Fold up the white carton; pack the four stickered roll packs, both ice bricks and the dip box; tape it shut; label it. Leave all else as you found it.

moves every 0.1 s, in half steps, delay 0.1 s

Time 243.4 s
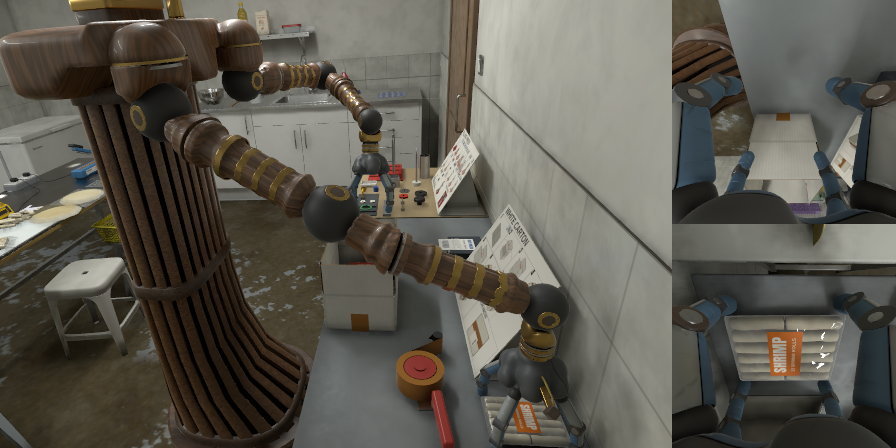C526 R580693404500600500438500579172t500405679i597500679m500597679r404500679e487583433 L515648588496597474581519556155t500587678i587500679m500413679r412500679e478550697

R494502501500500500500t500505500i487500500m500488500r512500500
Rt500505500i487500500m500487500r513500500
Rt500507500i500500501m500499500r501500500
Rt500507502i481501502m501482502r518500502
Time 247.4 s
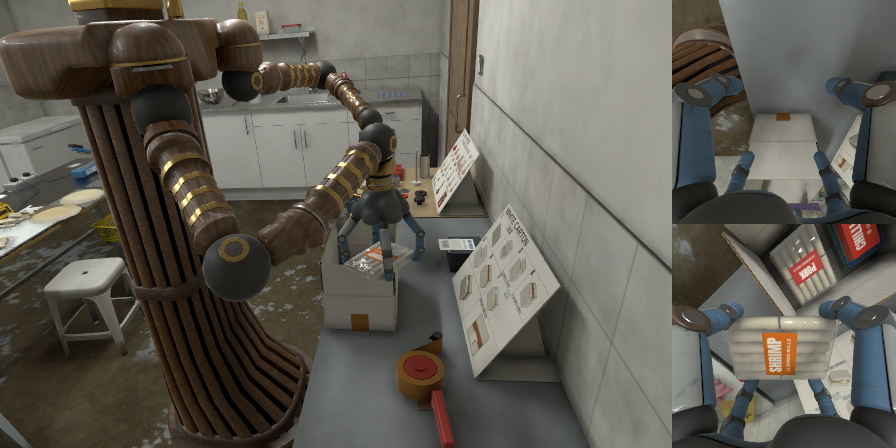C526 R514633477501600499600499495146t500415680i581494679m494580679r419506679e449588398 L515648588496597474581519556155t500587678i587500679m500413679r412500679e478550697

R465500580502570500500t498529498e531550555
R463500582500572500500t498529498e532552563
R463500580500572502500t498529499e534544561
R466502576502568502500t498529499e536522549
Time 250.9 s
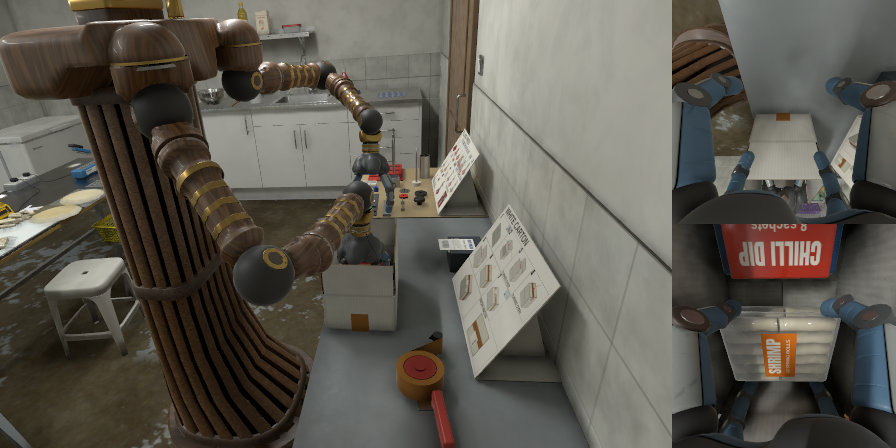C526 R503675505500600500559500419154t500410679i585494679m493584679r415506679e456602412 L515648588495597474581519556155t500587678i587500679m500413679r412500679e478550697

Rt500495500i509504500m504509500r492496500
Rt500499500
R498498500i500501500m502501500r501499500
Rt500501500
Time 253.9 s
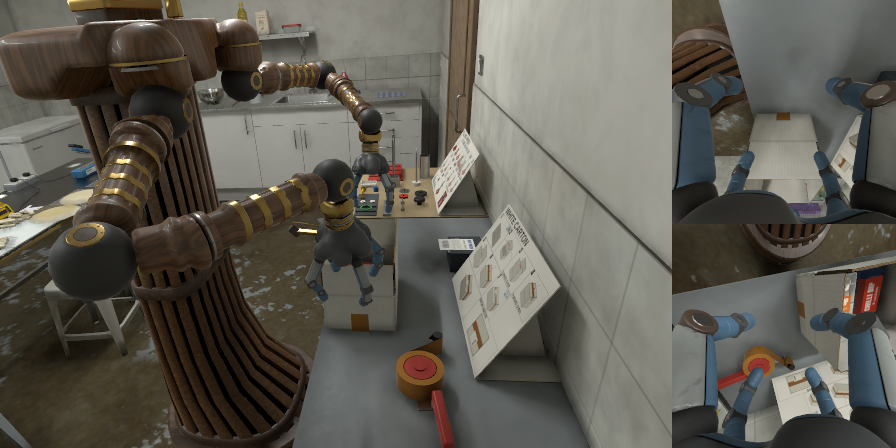C526 R494640455505597524586483548108t500433679i561500678m500561679r440500679e407570377 L515647588496597474581519556155t500587678i587500679m500413679r412500679e478550697

R494530483500486498500t500510499i492500499m500492499r507500499
R498504498t500498501i510500502m500510502r489500502
Rm500507501
hold
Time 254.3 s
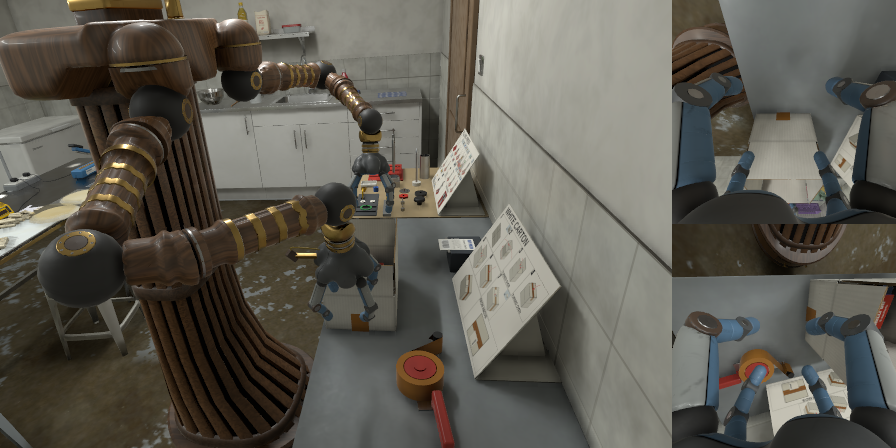C526 R493647451504597526581482556097t500440678i557500678m500557679r443500679e402573378 L515647588496597474581519556155t500587678i587500679m500413679r412500679e478550697

Rt500499500m500503500r497500500
hold
R498498502
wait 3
R500498502
R505498505500498500500 L499498506 B499500498
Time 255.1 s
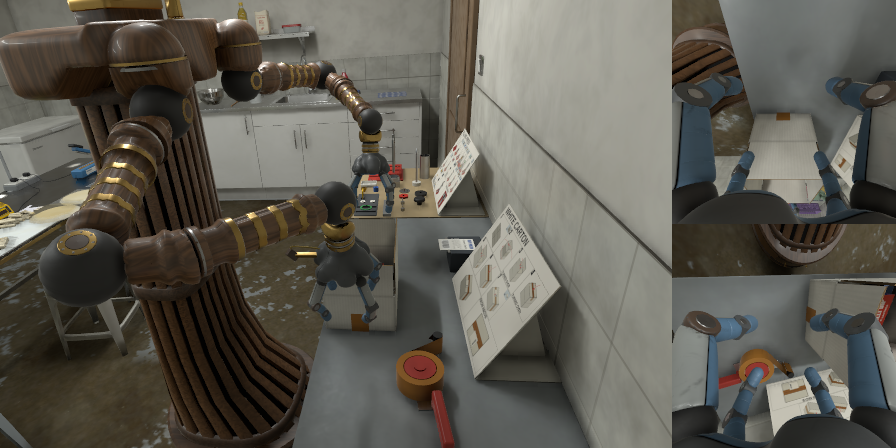C526 R493647452504597525581482556104t500438679i562500679m500562679r438500679e402573378 L515648588496597474581519556155t500587678i587500679m500413679r412500679e478550697

R511500508 L501500510500498500500 B497500495
R515498512500496498500 L502500514500496500500 B496499493
R518498514500496498500 L502498518500496500500 B495499491
R524498517500496500500 L503498521500496500500 B494499489
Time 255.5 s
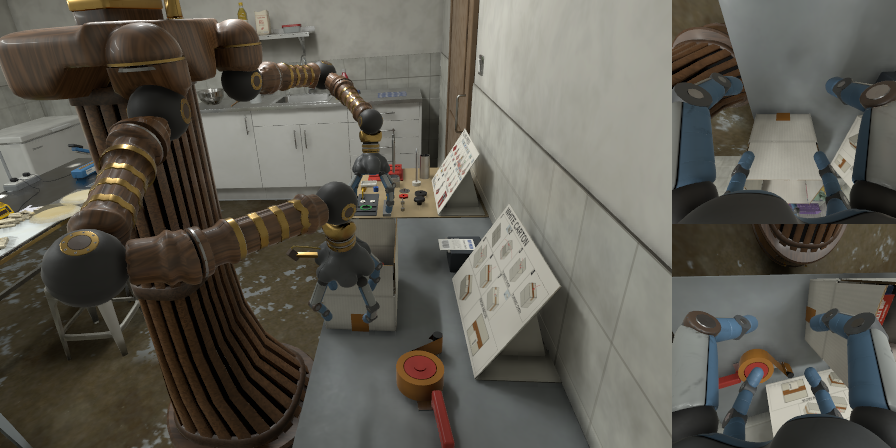C526 R493647452504597525580482557104t500438679i562500679m500562679r438500679e402573378 L516648588495597474580519556155t500587678i587500679m500413679r412500679e477550697

R530498520500494500500 L505498523500496498500 B493499487
R535498525500494500500 L506498529500494498500 B493498485
R537500527500494500500 L506500531500492500500 B492498483
R541500528500494498500 L506500533500492500500 B490498482
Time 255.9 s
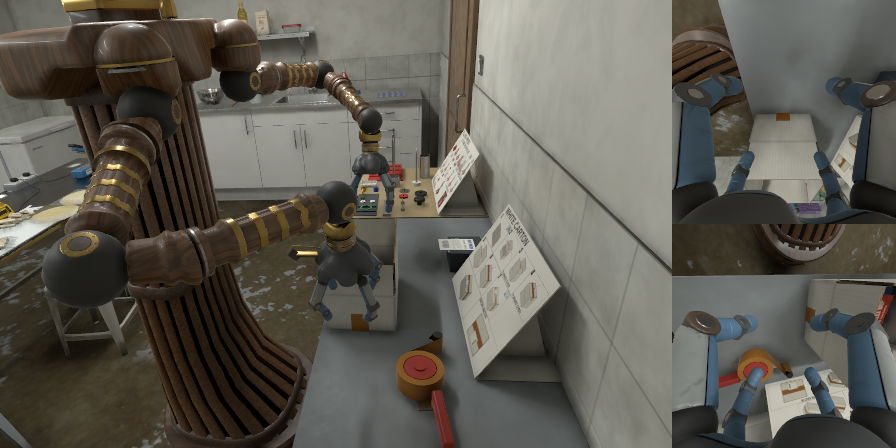C526 R493646452503597525580482557104t500438679i562500679m500562679r438500679e403574378 L516647588496597474581518556155t500587678i587500679m500413679r412500679e476549697

R545498528500492498500 L505498535500492500500 B489498480
R546498532500492498500e569494511 L505496539500492500500 B489498479
R550498533500492498500e573494514 L507498539500492500500 B489498479
R552498535500490500500 L511500542500492500500 B489498478
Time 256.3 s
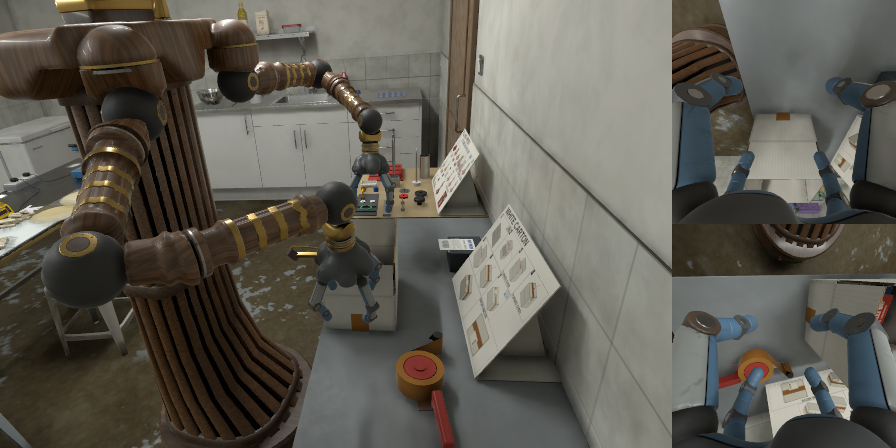C526 R493647452504597526580482557104t500438679i562500679m500562679r438500679e401574379 L515647588496597474581519556155t500587678i587500679m500413679r412500679e474548695

R552500537500490500500 L511500542500490500500 B488498477
R552500535500492498500 L509498541500490500500e474490517 B488498477
R550498535500492498500 L507498541500492500500e478488513 B488498477
R550496533500492498500 L507498541502492500500 B488498477
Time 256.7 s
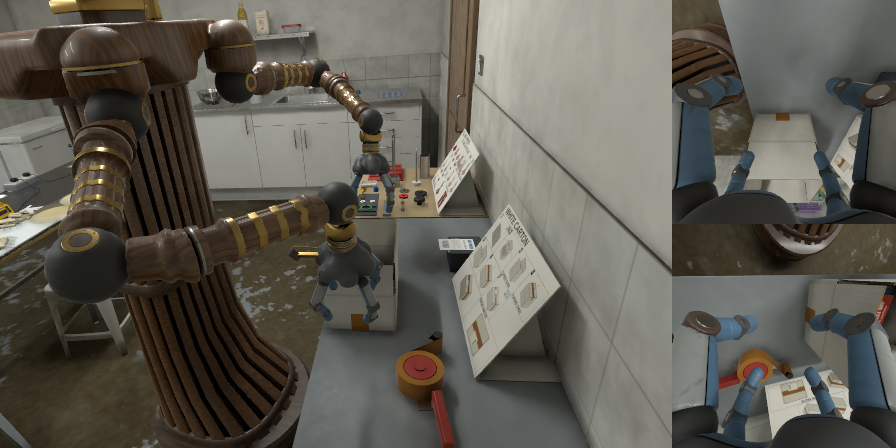C526 R493647452503597526580482557104t500438679i562500679m500562679r438500679e400574382 L516648588496596474580519556155t500587678i587500679m500413679r412500679e472547694

R550498533500492498500 L507498539502490498500 B488498478
R548500533500492498500 L507498537500492498500 B489498479
R546498530498492498500 L507500537500492500500 B490498480
R543498528498492498500e556492519 L507500535500492500500 B490498481
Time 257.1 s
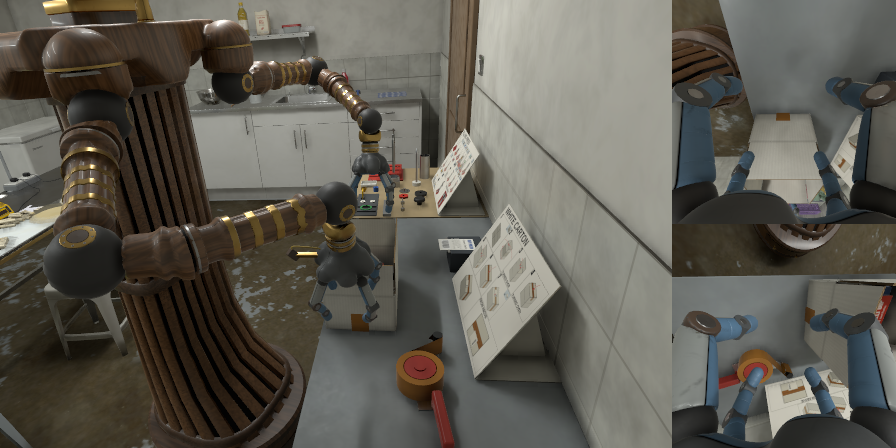C526 R493647452503596526580482557104t500438679i562500679m500562679r438500679e398574386 L515647588496597475581518556155t500587678i587500679m500413679r412500679e470545692

R539500527500494498500 L508498531500492500500 B491498482
R535498525500494498500 L505498527500494500500 B492498484
R532498520500494500500 L503498525500496500500 B492499486
R526498516500496500500 L503498521500496500500 B493499487
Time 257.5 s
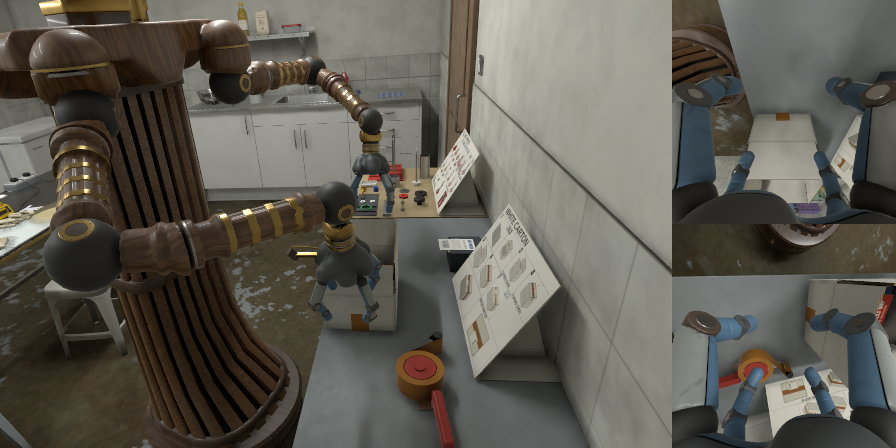C526 R493647452504597526580482557104t500438679i562500679m500562679r438500679e396573389 L516648588496597474581519556155t500587678i587500679m500413679r412500679e468545690

R520498515500496498500 L504498519500496500500 B495499489
R517500512 L502498514500496500500 B496499492
R511500508 L501498508 B497499494
R505498505 L499498504500498498500
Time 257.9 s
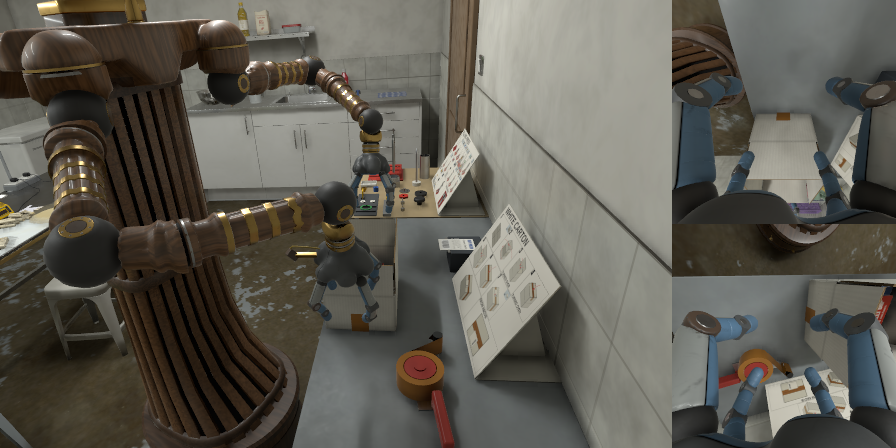C526 R493647452504597526580482557104t500438679i562500679m500562679r438500679e395573392 L516648588495596474581519556155t500587678i587500679m500413679r412500679e467544690

R500498500500498500500 L498498502 B499500499
hold
hold
hold
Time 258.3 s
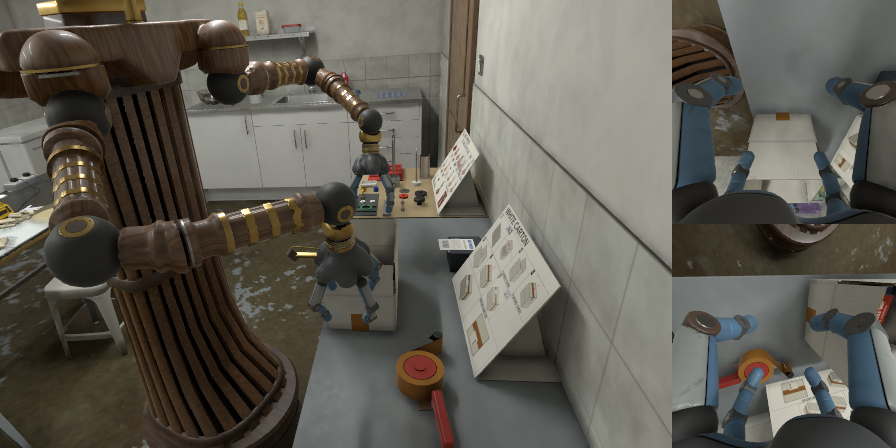C526 R493647452504597526580482557104t500438679i562500679m500562679r438500679e394573392 L516648588496597474581518556155t500587678i587500679m500413679r412500679e467544690

hold
hold
hold
R498496500e504504501 L498496500e504504499
Re506510499 Le502508498
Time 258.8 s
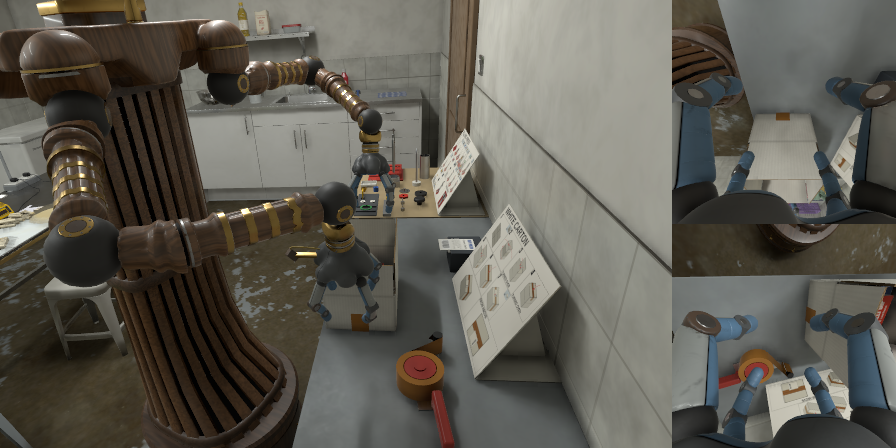C526 R493646452504597526580482557104t500438679i562500679m500562679r438500679e394573392 L516648588496597474581518556155t500587678i587500679m500413679r412500679e467544690

Re506512499 Le502510498
Re504514499 Le502512498
Re504516499 Le502512500
Re506518497 Le500514500
